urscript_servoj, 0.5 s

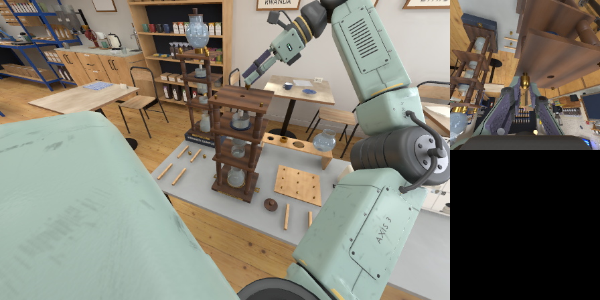R joints 5 108 -57 64 134 -101 132, 604 375 472, -46 54 -70, -76 -65 0, 17. Torso joints 618. Base. Head 48 42. Camera 212 62 614, 50 55 -67, 74 -67 0
servoj([0.0913, 1.8845, -0.9890, 1.1106, 2.3448, -1.7615, 2.3085])
rq_move(219)
set_torso([0.618])
set_base([0.000, 0.000, 0.0000])
set_head([0.8326, 0.7300])

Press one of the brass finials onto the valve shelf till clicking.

servoj([0.1148, 1.8539, -1.0143, 1.1734, 2.3450, -1.7183, 2.3052])
rq_move(255)
set_head([0.8305, 0.7302])
